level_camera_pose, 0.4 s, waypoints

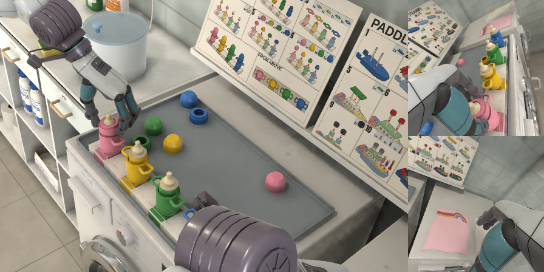R 160 608 328, 0 100 0, 97 -1 26, 119, tips 21 -14 152, 30 130 154, 6 130 154. L -169 796 937, 2 100 0, -95 1 31, 40, tips 28 -28 153, 33 -90 155, 8 -87 154. Camera 912, 4 66 75, 100 -6 0
R540652332500600500597499526119t500500500i500500500m500500500 L458699484502600500405501531040t500500500i500500500m500500500

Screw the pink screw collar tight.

L458699484502600500406501533043t500501500i500499500m500498500
